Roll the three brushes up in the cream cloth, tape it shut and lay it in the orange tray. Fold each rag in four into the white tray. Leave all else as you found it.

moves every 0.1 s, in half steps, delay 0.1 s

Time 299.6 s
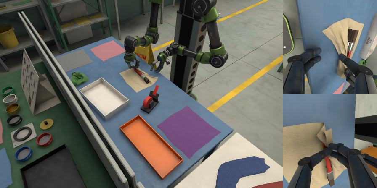C546 R485719542534592522577460549000t500496642i512505644m488506644e520690609 L522722535447580471435440454044t500531646i512470647m488470647e632679509

L487496501504500502500t500503500
L487496501504500502500
L487498501504500502500t500503500i500496500m500496500
L487498501504500502500t500503500
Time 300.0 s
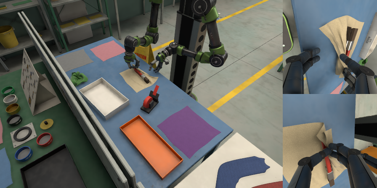C546 R485719542534592522577460549000t500496642i512505644m488506644e520690609 L519721535446580473436440452050t500534645i512467647m488467647e632680511

L487498501504500502500
L488496503504500502500
L488496503t500504500i500497500m500497500
L487498501503500501500i500497500m500497500
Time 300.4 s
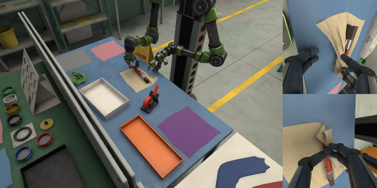C546 R485719542534592522577460549000t500496642i512505644m488506644e520690609 L517721535445580475436440451056t500537645i512464647m488464647e632681513

L487498501503500501500t500503500
L485498502503500501500
L488498503503500501500t500501500i500498500m500498500
L488498503t500501500
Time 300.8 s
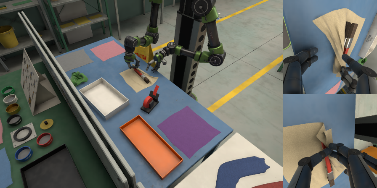C546 R485719542534592522577460549000t500496642i512505644m488506644e520690609 L514721535445580476437441450061t500540645i512462647m488462647e632682516

L487498501
L487498501
L487500501
L487500501502500499500t500502500i500499500m500499500
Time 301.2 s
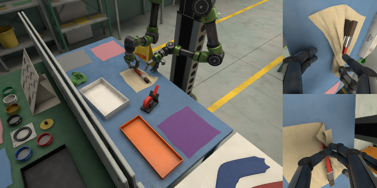C546 R485719542534592522577460549000t500496642i512505644m488506644e520690609 L512721535445580477437441450063t500541645i512460647m488460647e631682518

L487500501
L487500501t500501500
L487498501m500499500
L487498501
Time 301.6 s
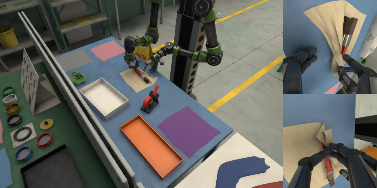C546 R484719542534592522577460549000t500496642i512505644m488506644e520690609 L509721535445581477436442449065t500542645i512460647m488460647e629683520

L487500501t500501500i500498500m500498500
L487500501
L487500501
L487500501
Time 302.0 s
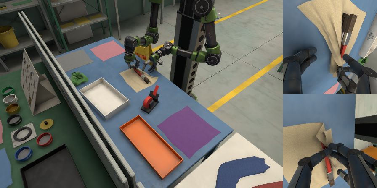C546 R485719542534592522577460549000t500496642i512505644m488506644e520690609 L507721535445581477436442449067t500543645i512458647m488458647e628684521

L487500501
L487500501t500501500i500499500m500499500
L487500501502500499500
L488500500
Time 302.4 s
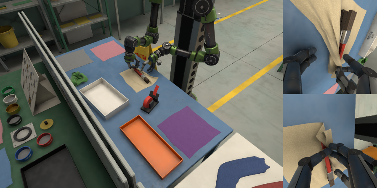C546 R485719542534592522577460549000t500496642i512505644m488506644e520690609 L505721535445581477436442449068t500543645i512458647m488458647e626685523

L487500499
L487500501
L487500501
L489500502
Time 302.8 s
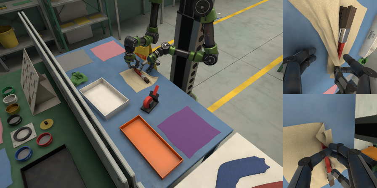C546 R485719542534592522577460549000t500496642i512505644m488506644e520690609 L502722535446581478436443448069t500543645i512458647m488458647e624686525

hold
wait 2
L500498500
L496498498
L491498494
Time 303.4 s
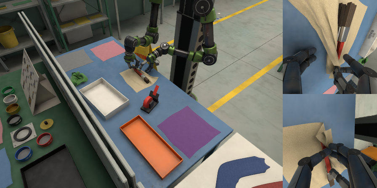C546 R485719542534592522577460549000t500496642i512505644m488506644e520690609 L501722535446581478436443449069t500543645i512458647m488458647e623687526

L486500490
L483500487500502500500
L481500486
L480498484
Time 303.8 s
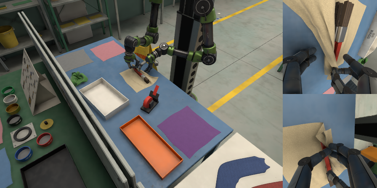C546 R485719542534592522577460549000t500496642i512505644m488506644e520690609 L499722533446581478436443449069t500543645i512458647m488458647e622687527

L482498483
L487496482
L493496481
L502496480
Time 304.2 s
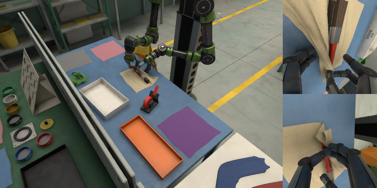C546 R484719542534592522577460549000t500496642i512505644m488506644e520690609 L495722530446581478435443449069t500543645i512458647m488458647e621688530

L508496479
L512494478
L514494477
L516492476
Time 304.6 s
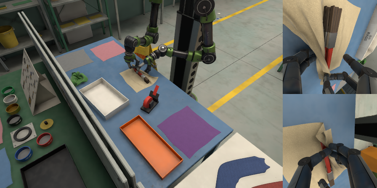C546 R485719542534592522577460549000t500496642i512505644m488506644e520690609 L496721526446581479435443449069t500543645i512458647m488458647e622687531

L516492476
L514490477
L515490479
L515488479
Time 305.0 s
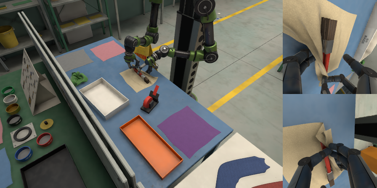C546 R485719542534592522577460549000t500496642i512505644m488506644e520690609 L498720522446581479435443449069t500543645i512458647m488458647e626686532

L515486479
L515486479
L514484481
L512484485
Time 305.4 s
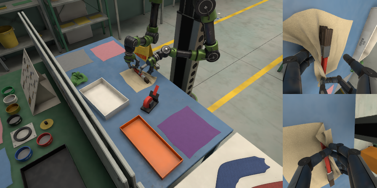C546 R485719542534592522577460549000t500496642i512505644m488506644e520690609 L501718518446581479435443449069t500543645i512458647m488458647e629685534

L510484486
L506486491
L504488495
L503494498
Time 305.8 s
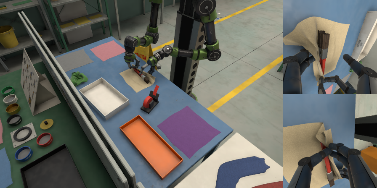C546 R485719542534592522577460549000t500496642i512505644m488506644e520690609 L502715516446581479435443449069t500543645i512458647m488458647e630685536

hold
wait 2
L503498501
L503496498497500499500
L506492494496500498500
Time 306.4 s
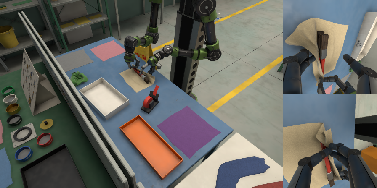C546 R485719542534592522577460549000t500496642i512505644m488506644e520690609 L503715515446581478435443449069t500543645i512458647m488458647e631684536

L506490491492500495500
L506488487491500494500
L504486483490500492500
L498484482491500489500
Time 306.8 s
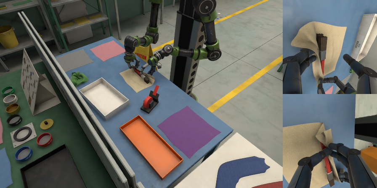C546 R485719542534592522577460549000t500496642i512505644m488506644e520690609 L504713514447581476434443451069t500543645i512457647m488458647e631684536

L494484483493500488500
L488488484495500489500
L483492485498500489500
L480496484501500490500
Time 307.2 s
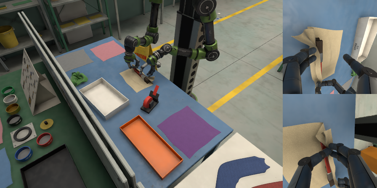C546 R484719542534592522577460549000t500496642i512505644m488506644e520690609 L503711510453584472430445454069t500543645i512457647m488457647e627686538

L479500482502500489500
L480502484504500491500
L483502487505500492500
L487500491
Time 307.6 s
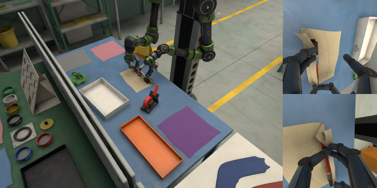C546 R485719542534592522577460549000t500496642i512505644m488506644e520690609 L499711507458587473427450453069t500543645i512457647m488457647e620688539

L491500494502500496500
L496500498
hold
hold
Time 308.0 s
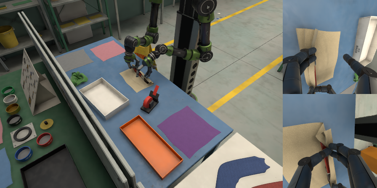C546 R485719542534592522577460549000t500496642i512505644m488506644e520690609 L497712506460588475426453452069t500543645i512457647m488457647e616689539

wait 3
L498500501
L497500499502500499500
L493500497502500496500
L491502494503500493500
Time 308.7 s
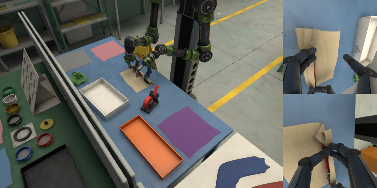C546 R485719542534592522577460549000t500496642i512505644m488506644e520690609 L497712506461589475426454452069t500543645i512457647m488457647e616689539

L489504493505500492500
L487504491505500492500
L485504491506500491500
L485504491506500491500
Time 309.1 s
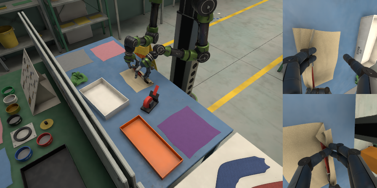C546 R484719542534592522577460549000t500496642i512505644m488506644e520690609 L495713504465591478424458451069t500543645i512457647m488457647e611690539

L485506491505500490500
L485508491505500490500
L485508491506500491500
L487510491506500491500
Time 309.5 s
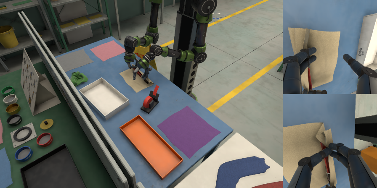C546 R484719542534592522577460549000t500496642i512505644m488506644e520690609 L492714502470593481421465449069t500543645i512457647m488457647e605691538

L487508491505500492500
L487510491505500492500
L487508491505500492500
L489508493505500492500
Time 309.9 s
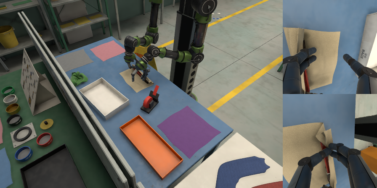C546 R485719542534592522577460549000t500496642i512505644m488506644e520690609 L490716501475595484420470448069t500543645i512457647m488457647e600691537

L492506495
L496504498502500496500
hold
hold
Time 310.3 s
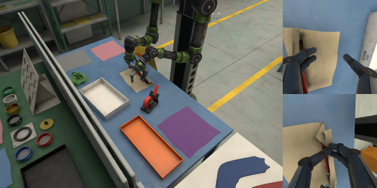C546 R484719542534592522577460549000t500496642i512505644m488506644e520690609 L488717500478596486419474448069t500543645i512457647m488457647e596691537

hold
L501496502501498497500
L503492501504498495500
L504486500507496489500t500494500i500505500m500505500
L508482497511496484500t500497500i500503500m500503500
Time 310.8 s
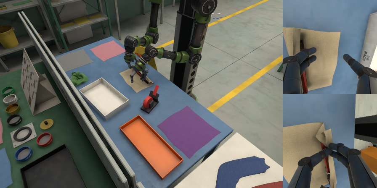C546 R485719543534592522577460549000t500496642i512505644m488506644e520690609 L489717500480597487419476447069t500543645i512458647m488458647e595691536

L510478496515494479500t500496500i500505500m500505500
L511474495517492475500t500494500i500505500m500505500
L513476494518492472500t500497500i500503500m500503500
L516478495520492471500t500496500i500503500m500503500
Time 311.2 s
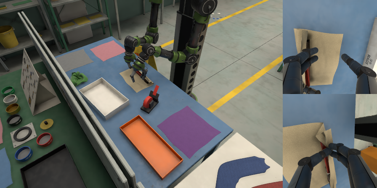C546 R484719542534592522577460549000t500496642i512505644m488506644e520690609 L490713499493600495419491442058t500537646i512463647m488463647e587691534

L516484495522492472500t500489498i500509499m500509499
L517488494522492472500t500495500i500505500m500505500
L517494494522492472500t500499500i500501500m500501500
L519496493521492473500t500496500i500504500m500504500
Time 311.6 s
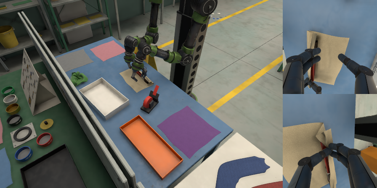C546 R484719543534592522577460549000t500496642i512505644m488506644e520690609 L493711498509599508422512439044t500530645i512469646m488469646e577690530

L518498491522492474500t500499500i500503500m500503500
L519500493522494474500t500494499i500505499m500504499
L519502493523494473500t500498500i500503500m500502500
L519502493523494473500t500497500i500503500m500502500
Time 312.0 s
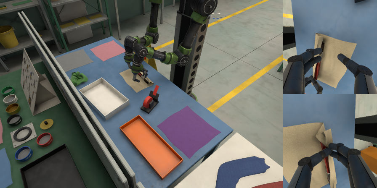C546 R484719543534592522577460549000t500496642i512505644m488506644e520690609 L497711497523595522428532438039t500528645i512472646m488472646e570688526

L519500493523492473500t500491498i500507499m500507499
L519500493522492474500t500497500i500504500m500504500
L517500494520494476500t500499501m500504501
L516502495517496478500t500499500i500502500m500501500
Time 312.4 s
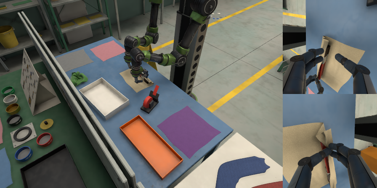C546 R484719542534592522577460549000t500496642i512505644m488506644e520690609 L500711496536586536437551441029t500522644i512477646m488476646e564685522

L513500494513496483500t500491498i500507499m500507499
L510500496510496489500t500498500i500501500m500502500
Lt500493498i500506498m500507498
Lt500505502i500497501m500498501
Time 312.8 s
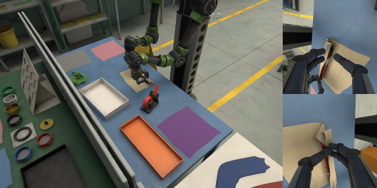C546 R484719542534592522577460549000t500496642i512505644m488506644e520690609 L502711495543580543444561444021t500518644i512481646m488480646e561683519

hold
Lt500506502
hold
hold
L502498503498502501500
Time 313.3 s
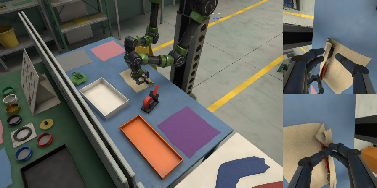C546 R484719543534592522577460549000t500496642i512505644m488506644e520690609 L502711495543579544444562444028t500523645i512478647m488478647e561683519

L503498505496502505500
L506496506490504511500
L510494508486504516500
L511492510482506521500
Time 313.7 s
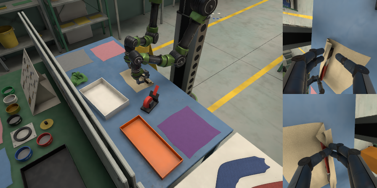C546 R484719542534592522577460549000t500496642i512505644m488506644e520690609 L503711496541582540441558443028t500523645i512478647m488478647e562684520

L513492513480508524500
L513494513477508527500
L516494514477508527500
L516494514477508527500
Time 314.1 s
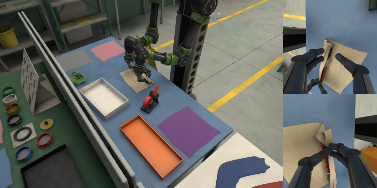C546 R485719543534592522577460549000t500496642i512505644m488506644e520690609 L504710497532590530433544440028t500523645i512478647m488478647e570687524

L515494512478510526500
L515494512478508526500
L514498510480508524500
L512504511481508522500
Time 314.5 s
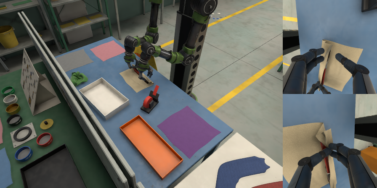C546 R484719543534592522577460549000t500496642i512505644m488506644e520690609 L506710499517598514424522439028t500523645i512478647m488478647e580690530

L511510510484508520500t500499500i500501500m500501500
L508518509486506516500
L509524506490504514500
L508526505491504513500
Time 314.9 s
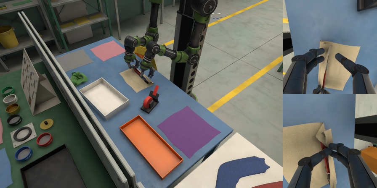C546 R485719543534592522577460549000t500496642i512505644m488506644e520690609 L507712500507600504420508441027t500522645i512478647m488479647e590691535

L505526504492504510500
L504520502495504508500
L502514503
hold
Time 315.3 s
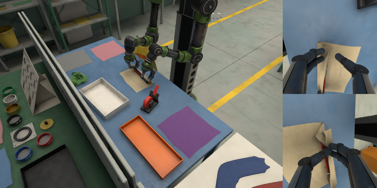C546 R485719542534592522577460549000t500496642i512505644m488506644e520690609 L508716500501600500418501442026t500522645i512479647m488479647e597691537

L501504502
hold
hold
hold
Lt500496500i500504500m500504500
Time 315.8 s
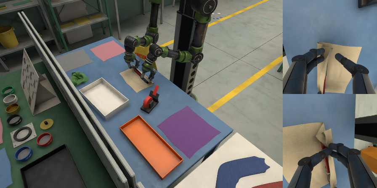C546 R484719542534592522577460549000t500496642i512505644m488506644e520690609 L508717500501600500418501443026t500522645i512479647m488479647e598691537

Lt500495500i500505500m500505500
Lt500495500i500505500m500505500
Lt500495500i500505500m500505500
Lt500495500i500505500m500505500
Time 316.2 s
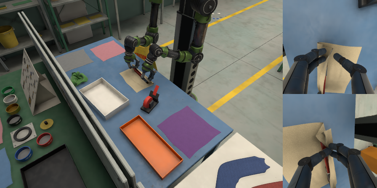C546 R484719542534592522577460549000t500496642i512505644m488506644e520690609 L508717500501600500418501443017t500517645i512483647m488484647e598691537

Lt500495500i500505500m500505500
Lt500495500i500505500m500505500
Lt500495500i500505500m500505500
Lt500495500i500505500m500505500
